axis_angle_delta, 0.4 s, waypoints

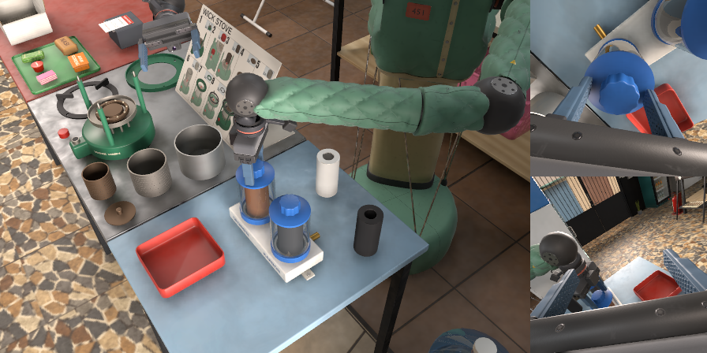R 655 -565 396, 90 41 -14, 39 -91 -17, 110. L 747 -355 188, 0 0 -100, 100 2 0, 67. Base. Camera 1513 -63 1002, -66 -23 -72, -28 96 -5

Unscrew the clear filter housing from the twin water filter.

right position: 0.0 0.0 0.0; rotation: -0.63 0.78 -0.03 0.1
left position: 0.0 0.0 0.0; rotation: 0.01 0.00 -1.00 49.5
